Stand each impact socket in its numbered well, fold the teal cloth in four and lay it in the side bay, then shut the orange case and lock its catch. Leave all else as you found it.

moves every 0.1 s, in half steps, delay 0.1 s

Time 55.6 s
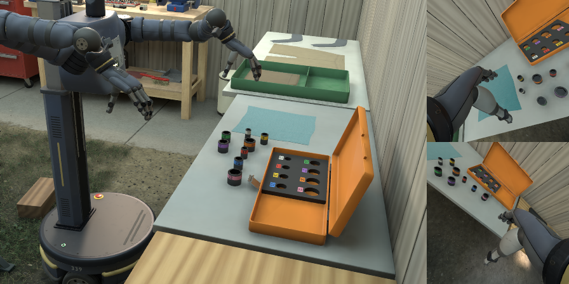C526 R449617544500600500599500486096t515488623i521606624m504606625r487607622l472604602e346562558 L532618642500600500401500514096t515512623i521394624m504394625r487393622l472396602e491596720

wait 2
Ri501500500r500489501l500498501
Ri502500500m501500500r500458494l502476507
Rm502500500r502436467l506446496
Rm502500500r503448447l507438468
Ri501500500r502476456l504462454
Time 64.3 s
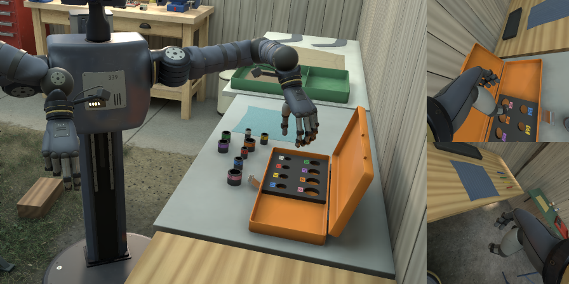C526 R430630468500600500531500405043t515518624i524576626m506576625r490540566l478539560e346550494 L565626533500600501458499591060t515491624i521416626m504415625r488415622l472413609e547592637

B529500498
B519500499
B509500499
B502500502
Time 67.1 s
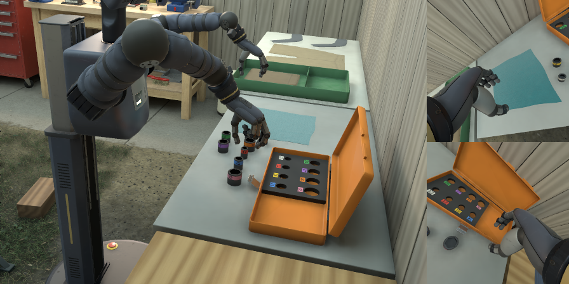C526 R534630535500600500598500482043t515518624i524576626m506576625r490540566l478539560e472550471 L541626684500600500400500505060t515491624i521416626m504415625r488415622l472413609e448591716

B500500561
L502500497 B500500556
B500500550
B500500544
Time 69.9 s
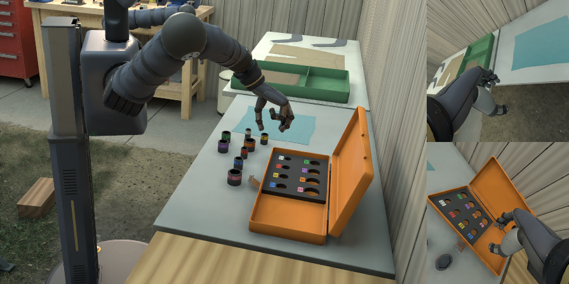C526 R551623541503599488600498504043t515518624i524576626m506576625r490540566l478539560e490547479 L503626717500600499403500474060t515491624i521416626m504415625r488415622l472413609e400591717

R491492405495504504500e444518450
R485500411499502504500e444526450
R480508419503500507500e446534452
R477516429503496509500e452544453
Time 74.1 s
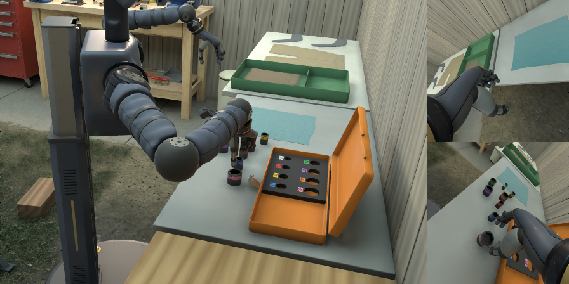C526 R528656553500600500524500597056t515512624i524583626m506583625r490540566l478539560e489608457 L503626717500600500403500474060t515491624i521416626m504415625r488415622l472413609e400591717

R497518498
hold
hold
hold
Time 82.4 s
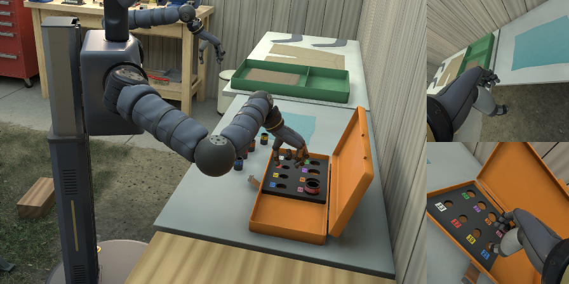C526 R564655552500600501600500501043t515518624i524576625m507576625r490540566l479539560e510613475 L503626717500600500403500474060t515491624i521416626m504415625r488415622l472413609e400591717

R410504562497532501500
R410504562497534501500e552514591
R414504560499532502500e552490595
R422504556499530502500e552448598
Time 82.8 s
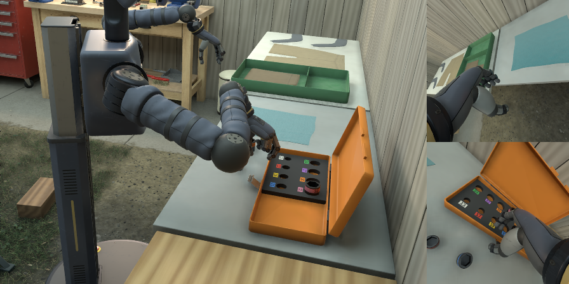C526 R547656564501600500598500479043t515518624i524576625m507576625r490540566l479539560e520618491 L503626717500600500403500474060t515491624i521416626m504415625r488415622l472413609e400591717

R439512541499524502500e541432583
R463524523499514502500e523456549
R482524509e509480523
R493514500
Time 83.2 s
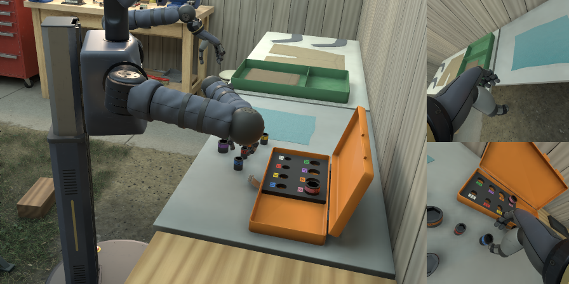C526 R532659575501600500591499459043t515518624i524576625m507576625r490540566l479539560e528608508 L503626717500600500403500474060t515491624i521416626m504415625r488415622l472413609e400591717

hold
hold
hold
hold
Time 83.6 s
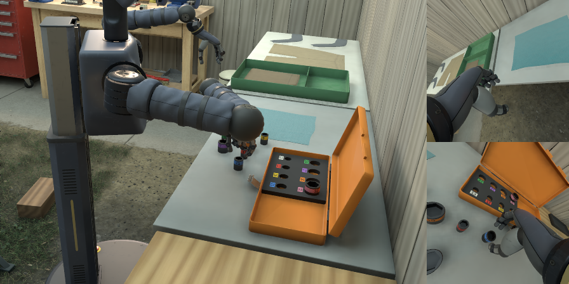C526 R531660576500600500591500459043t515518624i524576625m507576625r490540566l479539560e528607508 L503626717500600499403500474060t515491624i521416626m504415625r488415622l472413609e400592717

hold
hold
R498514499e502492504
R498528499e502488504
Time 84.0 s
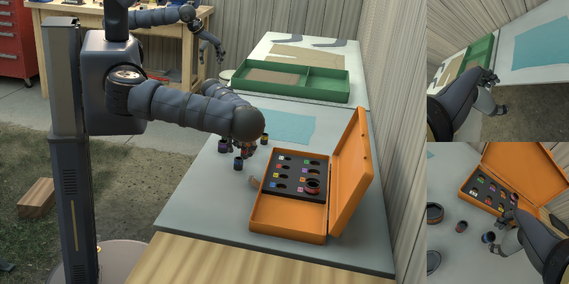C526 R532660575500600500591500459043t515518624i524576625m507576625r490540566l479539560e529607508 L504626717500600500403500475060t515491624i521416626m504415625r488415622l472413609e400592717

R498534496e502482504
R499530494e502480504
R501518496
hold
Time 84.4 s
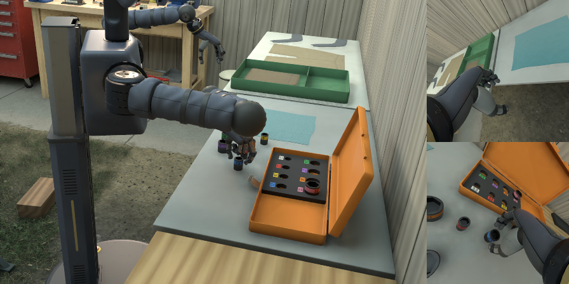C526 R532667575500600500591500459043t515518624i524576625m507576625r490540566l479539560e529603509 L503626717500600499403500474060t515491624i521416626m504415625r488415622l472413609e400591717

hold
R499500497t500504500i500496500m500496500
Rt500512500i500488500m500488500
Ri500488500m500488500
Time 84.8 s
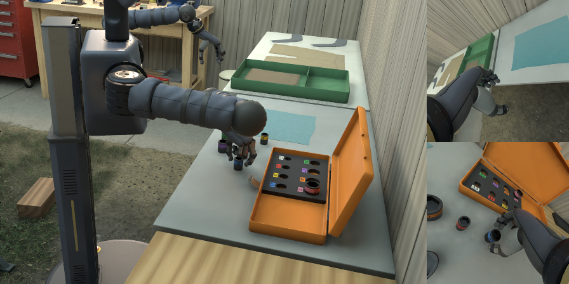C526 R532668575500600500591500459042t515518624i524575625m507575625r490540566l479539560e529603509 L504626717500600500403500475060t515491624i521416626m504415625r488415622l472413609e400591717

Rt500511500i500489500m500489500
Rt500501499i500501499m500501499
Rt501507497i499499498m499501498r500500498l500501498
Rt502513496i499497498m499498497r500500497l501500497
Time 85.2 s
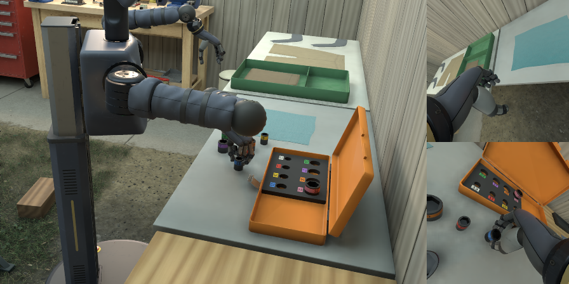C526 R532668575500600500591500459025t515525625i524566626m507564626r490540566l479539560e529603509 L503626717500600500403500474060t515491624i521416626m504415625r488415622l472413609e400591717

Rt502511497l501500497
R498496499t501511497i499492498m500494498r500500497l501500497
R498476499t501510498r500500497e504462505
R501452496m500494499l500500498e500426507
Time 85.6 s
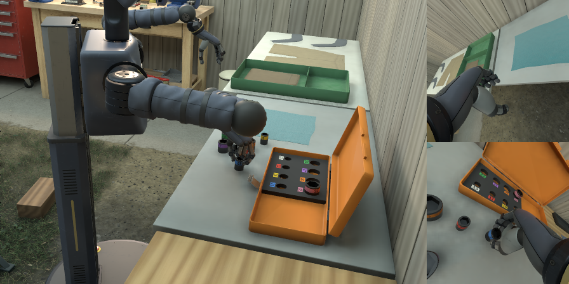C526 R532668575500600500591500459024t515528623i524568625m506566624r490540563l479539557e529603509 L503626717500600500403500474060t515491624i521416626m504415625r488415622l472413609e400591717

R512432486m500495499r500500497l500500498e492416487
R524426471t501512497l500500498e482434459
R546450449e474466432
R566482431t501513497i499492499r500501498l500501498e468492418
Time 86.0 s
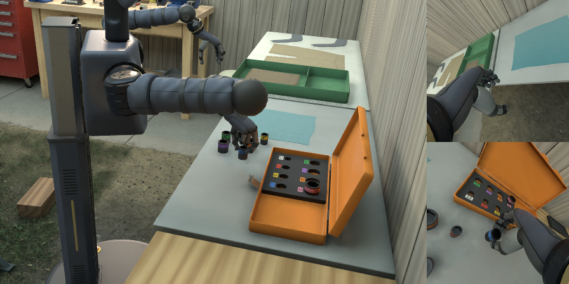C526 R535654572500600500591500459024t515527624i524567625m506565625r490540559l479539554e527587506 L503626717500600499403500474060t515491624i521416626m504415625r488415622l472413609e400591717

R575500420e464502418
R578502420e463502429
R575500425r500501499l500501499e466514439
R566502431
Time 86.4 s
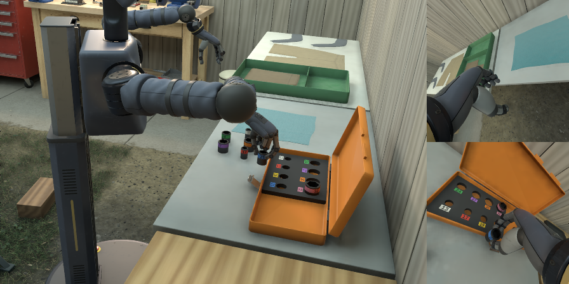C526 R551652556499600500591501459023t515527624i524567626m506565625r490541558l479540552e519586487 L503626717500600499403500475060t515491624i521416626m504415625r488415622l472413609e400592717

R548512446
R532524463r499501499l500501499
R517534482
R506538492
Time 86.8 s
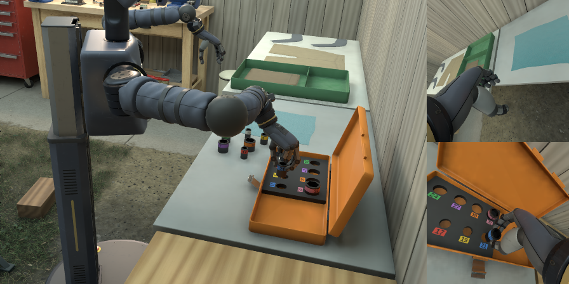C526 R563655544499600500591501459023t515527624i524567626m506565625r490542557l478541551e514590479 L503626717500600500403500474060t515491624i521416626m504415625r488415622l472413609e400591717

R499526497
hold
hold
hold
